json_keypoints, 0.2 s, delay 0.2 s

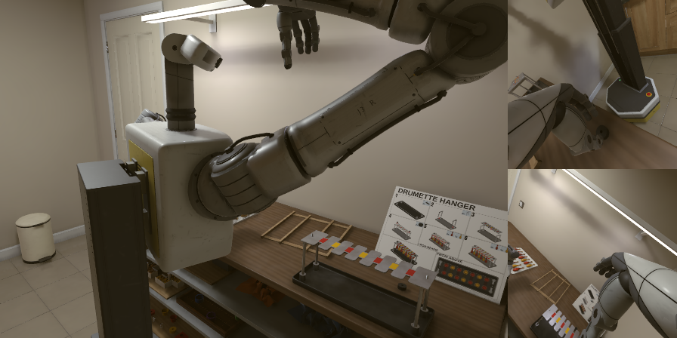R 301 -81 736, 24 15 -96, 81 52 29, 104, tips 8 -18 129, 25 120 131, 6 121 131, -11 121 127. L 336 462 51, 0 0 -100, 21 98 0, 36, tips 14 -25 134, 26 -76 136, 7 -77 135, -11 -43 72. Base. Camera -197 -713 691, 51 82 -27, 85 -52 2
{"right": {"points": [271.7, -99.2, 851.3, 251.0, -113.1, 718.6, 350.6, -48.9, 754.0], "thumb": [7.8, -18.3, 128.5], "index": [24.5, 120.1, 130.6], "middle": [6.2, 120.9, 130.6], "ring": [-11.5, 121.4, 126.6]}, "left": {"points": [335.1, 462.0, 171.1, 341.6, 489.6, 51.3, 329.7, 435.1, 51.0], "thumb": [14.3, -24.6, 133.7], "index": [25.8, -76.2, 135.6], "middle": [6.9, -76.9, 135.1], "ring": [-10.6, -43.1, 71.6]}, "base": [0.0, 0.0, 0.000]}

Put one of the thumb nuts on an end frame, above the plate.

{"right": {"points": [272.2, -98.6, 851.3, 251.5, -112.4, 718.6, 351.1, -48.2, 754.0], "thumb": [8.2, -18.9, 128.1], "index": [24.3, 120.6, 130.0], "ring": [-11.4, 121.2, 127.3]}, "left": {"points": [339.5, 464.0, 139.8, 343.8, 487.1, 19.9, 334.0, 442.2, 19.7], "thumb": [15.3, -30.6, 133.7], "index": [25.8, -70.4, 135.0], "middle": [6.9, -70.4, 135.1], "ring": [-11.4, -43.1, 71.2]}}
